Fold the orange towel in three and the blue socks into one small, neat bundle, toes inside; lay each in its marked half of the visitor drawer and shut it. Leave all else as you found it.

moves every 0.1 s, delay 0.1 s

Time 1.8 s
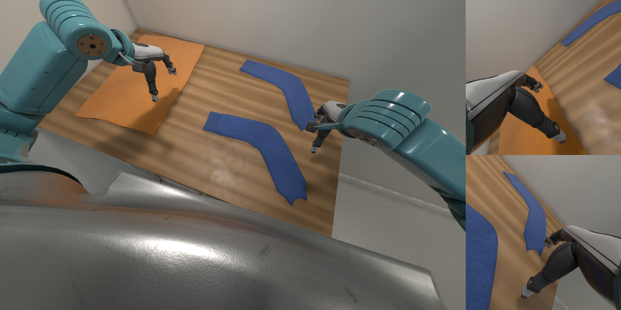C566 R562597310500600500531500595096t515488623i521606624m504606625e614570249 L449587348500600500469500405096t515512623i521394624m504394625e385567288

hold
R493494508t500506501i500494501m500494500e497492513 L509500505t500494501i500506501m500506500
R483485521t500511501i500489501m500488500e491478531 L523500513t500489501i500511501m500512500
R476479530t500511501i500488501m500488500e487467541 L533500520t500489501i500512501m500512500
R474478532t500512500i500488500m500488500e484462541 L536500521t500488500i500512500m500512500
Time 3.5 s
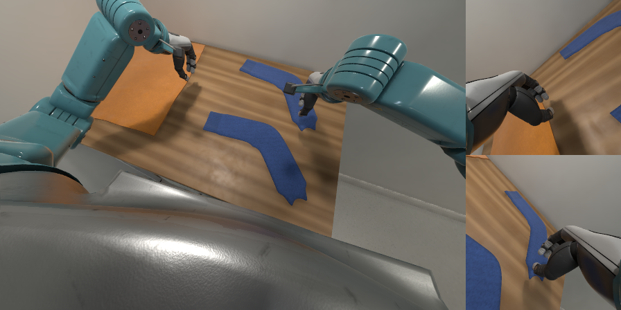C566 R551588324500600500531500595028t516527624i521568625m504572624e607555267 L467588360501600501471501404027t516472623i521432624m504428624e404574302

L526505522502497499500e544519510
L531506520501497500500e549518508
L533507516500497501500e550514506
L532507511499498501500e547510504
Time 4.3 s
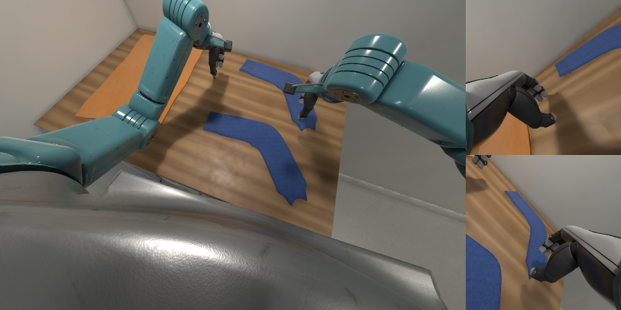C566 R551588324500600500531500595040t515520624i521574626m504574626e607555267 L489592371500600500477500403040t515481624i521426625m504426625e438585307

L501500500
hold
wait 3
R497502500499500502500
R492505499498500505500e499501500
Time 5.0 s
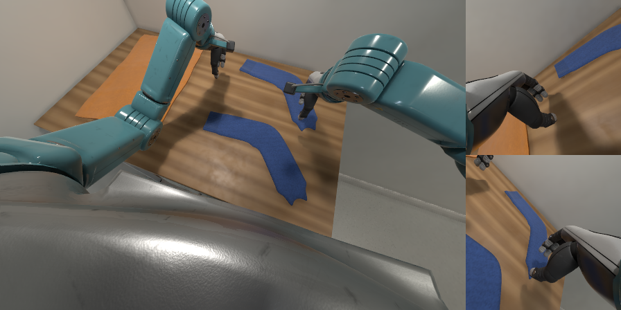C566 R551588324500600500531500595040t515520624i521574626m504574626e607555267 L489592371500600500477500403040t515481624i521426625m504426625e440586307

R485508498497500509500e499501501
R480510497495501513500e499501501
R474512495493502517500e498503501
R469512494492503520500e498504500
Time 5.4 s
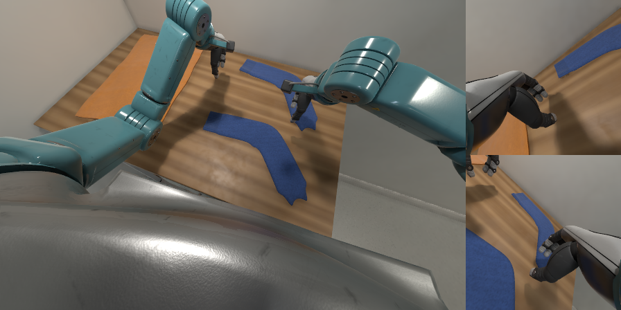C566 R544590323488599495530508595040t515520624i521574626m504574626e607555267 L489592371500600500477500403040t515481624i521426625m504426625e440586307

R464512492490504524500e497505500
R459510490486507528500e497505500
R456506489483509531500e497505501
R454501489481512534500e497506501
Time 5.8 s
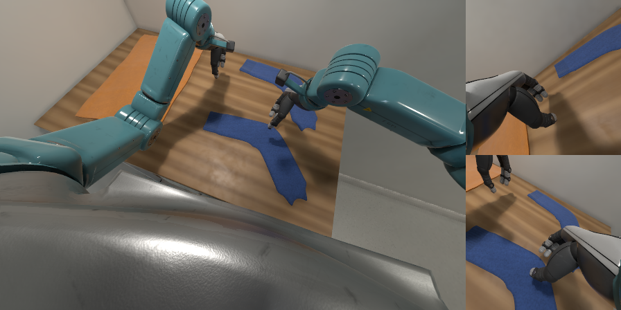C566 R528595319455587483530533590040t515519624i521574626m504574626e605557268 L489592371500600500477500403040t515481624i521426625m504426625e440586307

R453496491478516536500e496507500
R454489495474520538500e495508500
R458482501470523540500e495508500
R464478510466526541500e495509500
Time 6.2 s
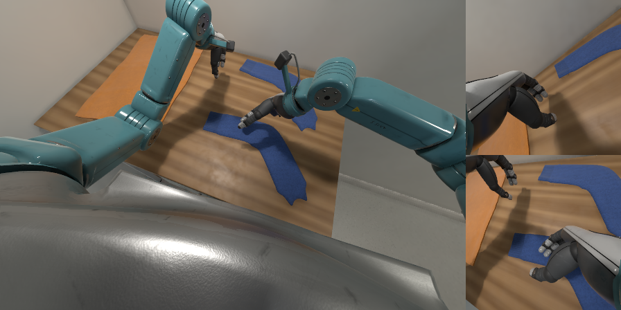C566 R507592315414546477520571567040t516519624i521574626m504574626e603560269 L489592371500600500477500403040t515481624i521426625m504426625e440586307

R472475520462529541500e494508500
R481476530459532542500e494509500
R492478540457534542500e494510500
R501480547455535543500e492510501
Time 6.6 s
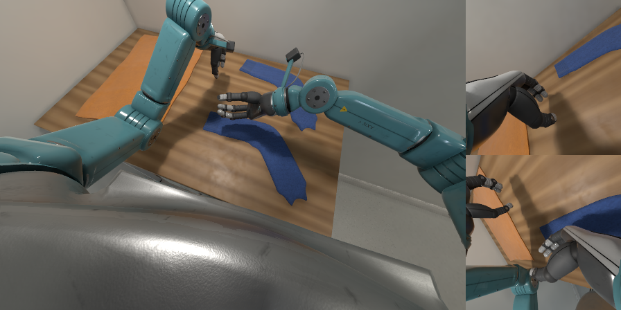C566 R494581322401490503491596525040t516519624i521574626m504574626e601563269 L489592371500600500477500403040t515481624i521426625m504426625e440586307

R506474547456533546500e490510502
R507468543458531549500
R512471540458529550500
R517482537457528550500
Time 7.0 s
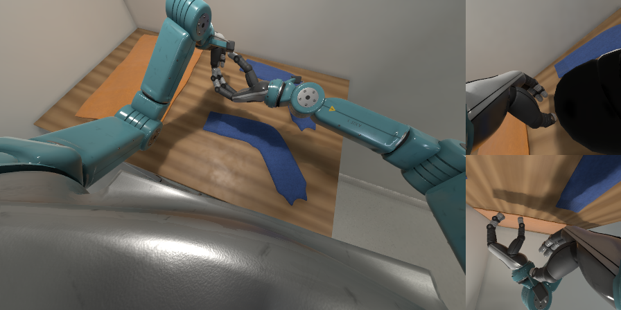C566 R497567346446455571426565484040t516519624i521574626m504574626e596567270 L489592371500600500477500403040t515481624i521426625m504426625e440586307

R521498532456527549500
R522512526455526547500e483512502
R522519520456526547500e481512502
R522519514459528549500e478516500
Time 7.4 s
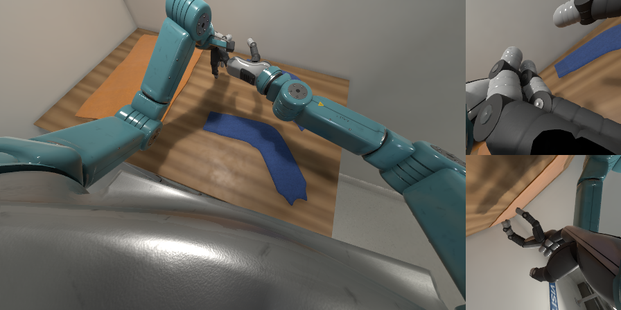C566 R508567361503495600400492502040t516519624i521574626m504574626e590572271 L489592371500600500477500403040t515481624i521426625m504426625e440586307

R522519508461530551500e475520498
R521522501462529550500e474520496
R520525495464528544500e478515496
R520524490468526533500e485507499
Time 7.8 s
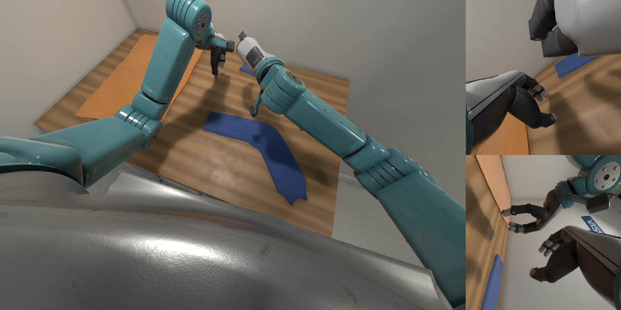C566 R518578364520561577439446558040t516519624i521574626m504574626e580579271 L489592371500600500477500403040t515481624i521426625m504426625e440586307

R521520488473524523500e493499503
R521515487476521516500e499494506
R520511485479519512500e501492507
R517509484481517510500e501492506
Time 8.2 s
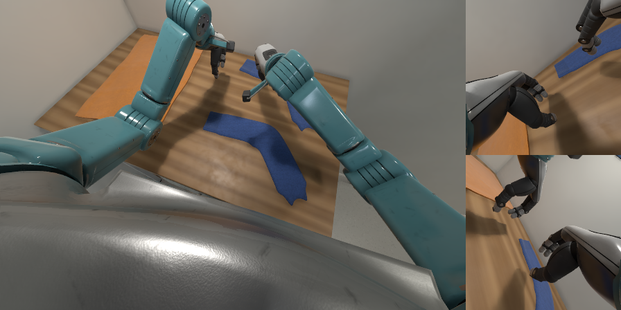C566 R526589358510592539485462592040t516519624i521574626m504574626e577580272 L489592371500600500477500403040t515481624i521426625m504426625e440586307

R514506484483516508500e501492505
R512504484485514506500e500492505
R510503485488511504500e500494504
R508502488490509503500e501495504
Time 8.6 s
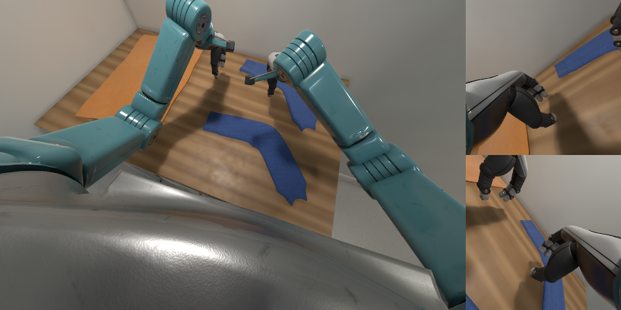C566 R532592350503599513511486598040t516519624i521574626m504574626e577577273 L489592371500600500477500403040t515481624i521426625m504426625e440586307

R505501491492507502500e500496504
R504500493494505501500e499497502
R502500496497503501500e500498501
R501500498
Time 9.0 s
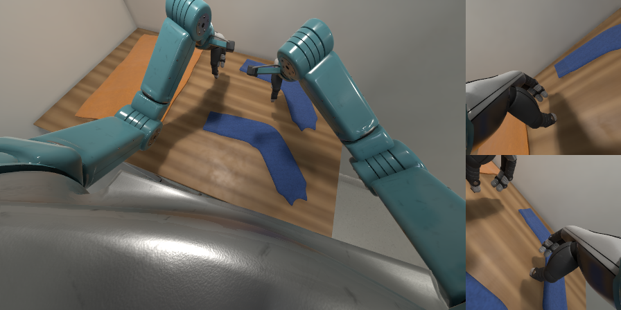C566 R534592345501600501522499597040t516519624i521574626m504574626e577575274 L489592371500600500477500403040t515481624i521426625m504426625e440586307

R500500499499500500500
R500500500
hold
hold
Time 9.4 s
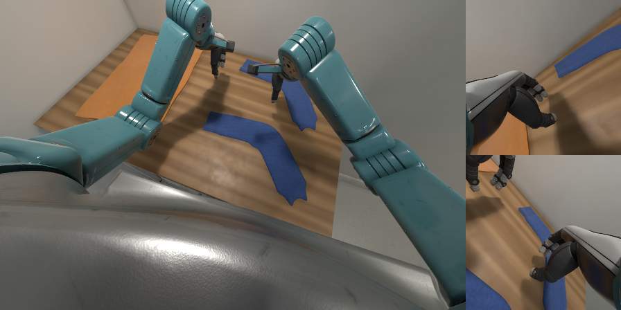C566 R534593344500600500523500597040t516519624i521574626m504574626e578575275 L489592371500600500477500403040t515481624i521426625m504426625e440586307

B499502501
B496509504
B491519509
L497500500500500500500 B487530514
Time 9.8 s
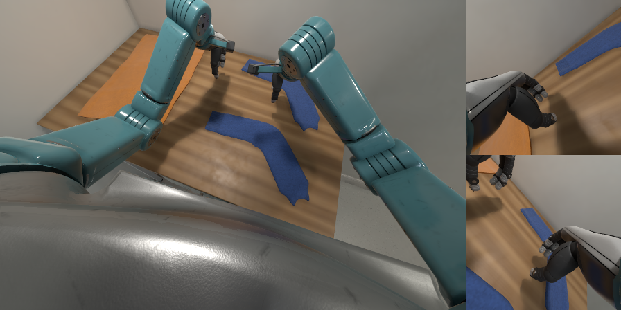C566 R534593344500600500523500597040t516519624i521574626m504574626e578575275 L489592371500600500477500403040t515481624i521426625m504426625e440586307

B482540518
B478547521
B476552524
B474556526
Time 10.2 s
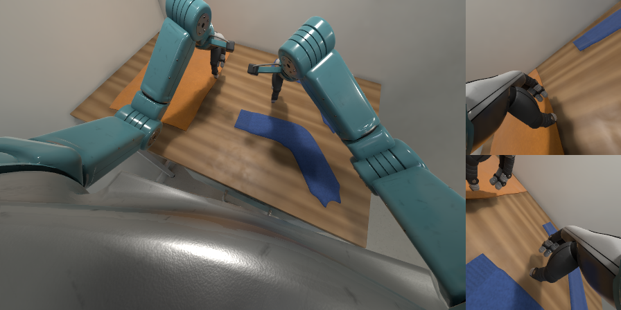C566 R534593344500600500523500597040t516519624i521574626m504574626e581575274 L489592371500600500477500403040t515481624i521426625m504426625e444585307

B473558526
L500500500 B473557526
B475555525
B477550523
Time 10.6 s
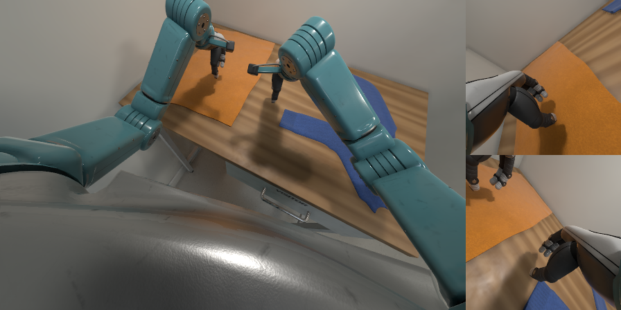C566 R534593344500600500523500597040t516519624i521574626m504574626e582575274 L489592371500600500477500403040t515481624i521426625m504426625e444586308

B480544520
B483536517
B488527513
B493517508
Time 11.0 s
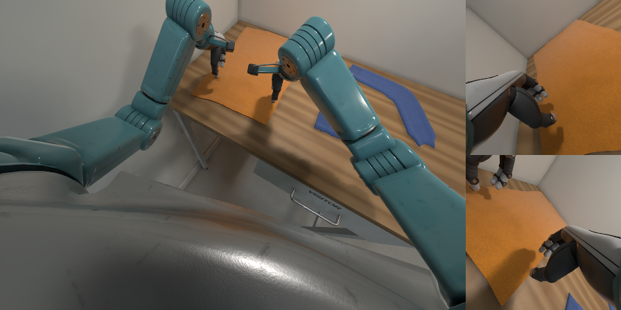C566 R535592344500600500523500597040t516519624i521574626m504574626e580575275 L489592371501600500477500403040t515481624i521426625m504426625e442586307

B497507503
hold
hold
hold
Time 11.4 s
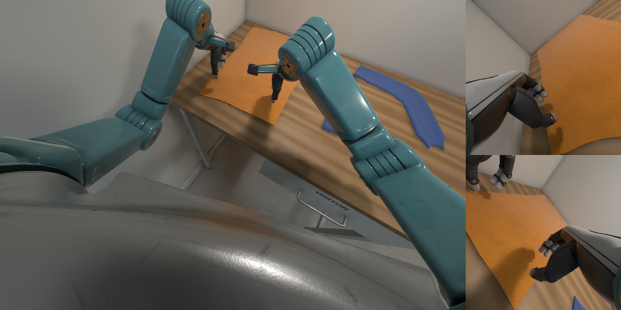C566 R534593344500600500523500597040t516519624i521574626m504574626e577575275 L489592371500600500477500403040t515481624i521426625m504426625e439586307

hold
hold
hold
R499519500500498500500e509501496 L495520498500498500500
R499536500500496500500e512507491 L490538496500496500500
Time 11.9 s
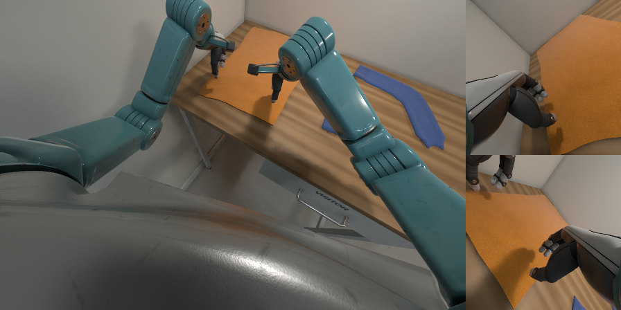C566 R534593344500600500523500597040t516519624i521574626m504574626e577575275 L489592371500600500477500403040t515481624i521426625m504426625e440585307

R500535500500497500500e508510490 L492536496
R500521500 L497521498500498500500
R500509500 L499509500
R500504499 L499503499500500500500
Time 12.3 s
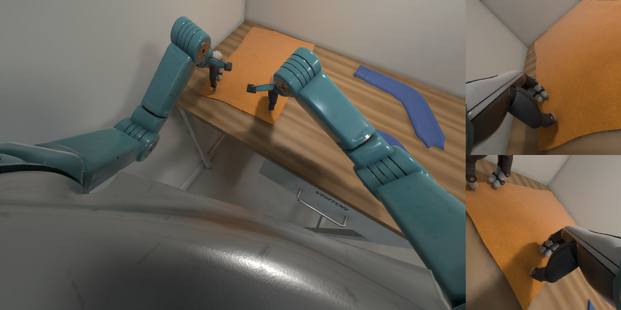C566 R534605344500600500519500598040t516519624i521574626m504574626e581578272 L486605370500600500481500402040t515481624i521426625m504426625e436591301

R497502494 L496501495
R493502489t499500500 L493502490
R491502486 L492501487
R490502486 L491501486t500500501
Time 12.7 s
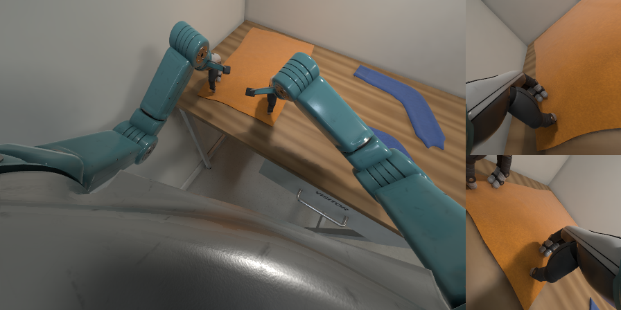C566 R533605342500600501519499598040t515520624i521575626m504575626e580579271 L485605368500600500481500402040t515481624i521426625m504425625e435592299

R490502486t500499500i500500499 L491502486
R491502486 L491501487
R491502486t500498500m500499499 L491501487
R491502486i500499500 L490502487t500501500
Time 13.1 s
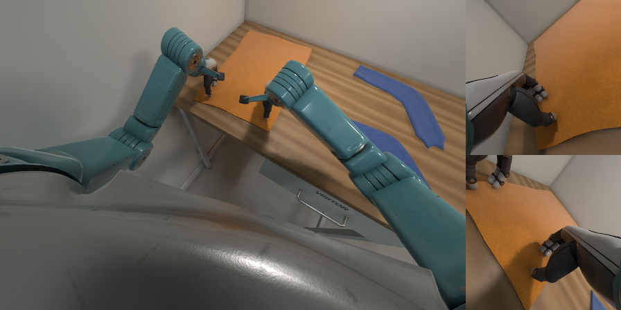C566 R529605337500600501519499598040t515520624i521575625m504575626e579581270 L481605362500600501481501402039t515480625i521426625m504425625e431594296

R490502486t501498500 L490502486m500500501
R491500487 L492500487
R495490492e500496504 L496490493t500502500
R501480501e505484511 L500480502m500501500
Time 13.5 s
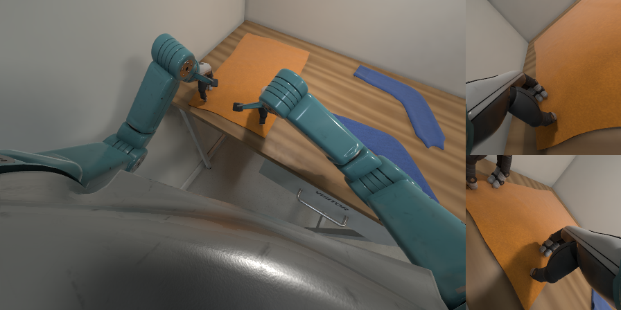C566 R525605331500600501519500598040t515519624i521574625m504574625e578583269 L478605357500600501481501402039t515480625i521426625m504425626e427596292

R511478517e510477514 L508478520
R519484530t500501500e509478512 L515484534500501500500
R523489537500501500500e506482510 L520489542
R524491539e504484509 L520491544500501500500
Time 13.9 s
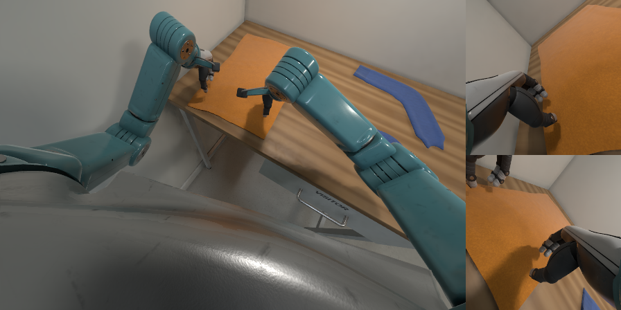C566 R529598337500600500519500598040t515518624i521574625m504574625e581575273 L480598364500600500481500402041t515481625i521426625m504426626e432591300

R525492539500501500500 L520492545501502500500
R525492540 L520492545
R525492540501502500500 L521492545501501500500
R525492539 L521492545501501500500
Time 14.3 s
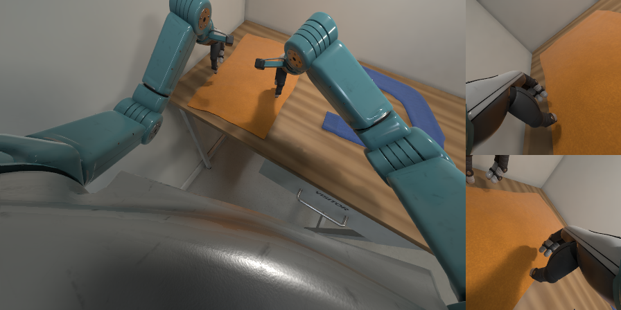C566 R540594354500600499521501598040t516519624i521574625m504574625e581568278 L489594382500600499479499402041t515481625i521426625m504426626e442581311

R524492539501501500500 L521492545
R522493537501501500500 L519493542501501499500
R514495523 L512495527
R505498508
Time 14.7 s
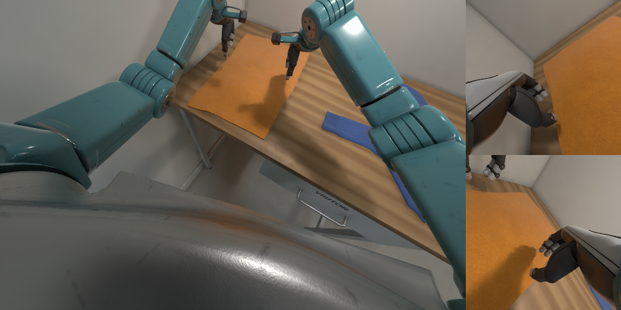C566 R550591370500600499523501597040t516519624i521574625m504574625e577559283 L497591400500600499478499403041t515481625i521426625m504426626e455565319

hold
hold
hold
hold
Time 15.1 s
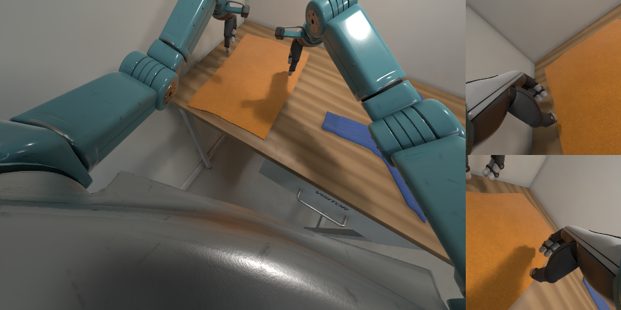C566 R551590372500600500523500597040t516519624i521574625m504574625e577558283 L499591403500600500477500403041t515481625i521426625m504426626e457562320

B501499500
B508497500
B520494500
B533491501
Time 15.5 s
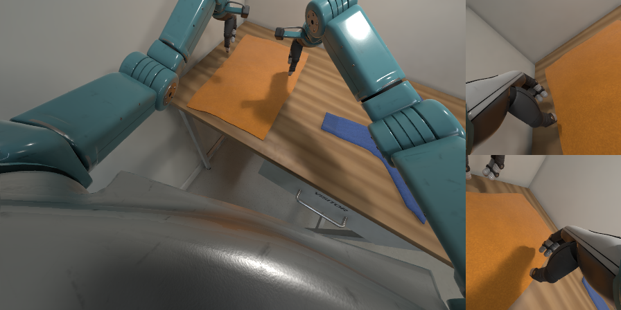C566 R551590372500600501523499597040t516519624i521574625m504574625e577558284 L499590403500600500477500403041t515481625i521426625m504426626e457562321

B544487501
B552485501
B556484501
B556484501
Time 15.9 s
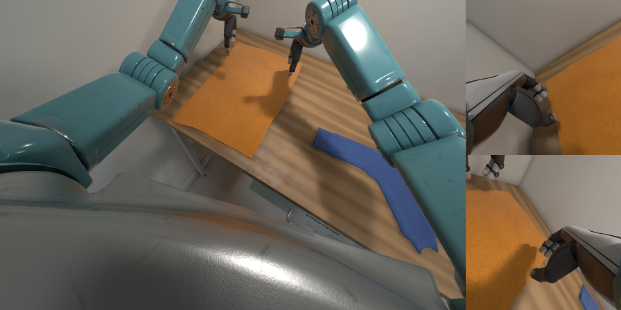C566 R551591372500600500523500597040t516519624i521574625m504574625e575558281 L499591403500600500477500403041t515481625i521426625m504426626e455562317

B552485501
B545487501
B535490500
B522493500
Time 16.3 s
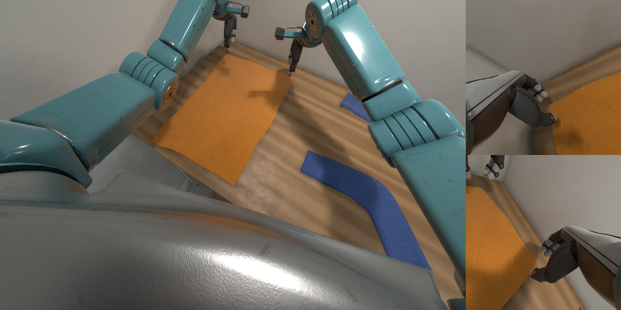C566 R551591372500600500523500597040t516519624i521574625m504574625e575558281 L499591403500600500477500403041t515481625i521426625m504426626e455562318

hold
hold
hold
hold
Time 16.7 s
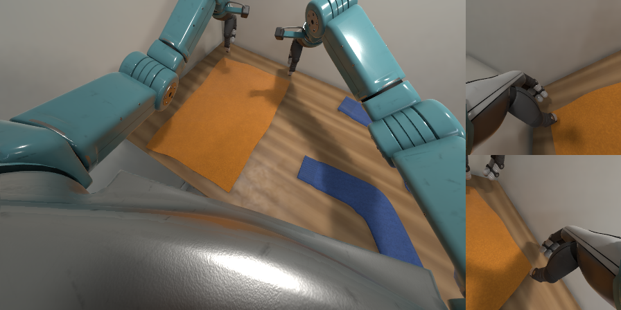C566 R551590372500600500523500597040t516519624i521574625m504574625e577558284 L499590403500600500477500403041t515481625i521426625m504426626e457562321

hold
hold
hold
hold
